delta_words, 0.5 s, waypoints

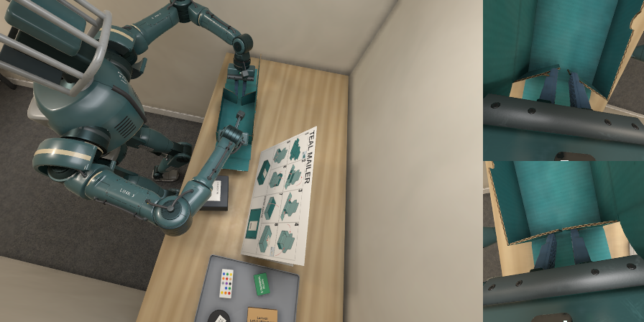R 5 814 458, 4 88 47, 99 1 -11, 25. L 29 797 684, -1 96 -29, -100 1 10, 20. Base. Camera 1655, 4 92 40, 100 -4 0

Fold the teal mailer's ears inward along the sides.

R right 1 away 1 tipaway 0 L left 2 down 9 near 7 tipaway 7 open 1 B500500500
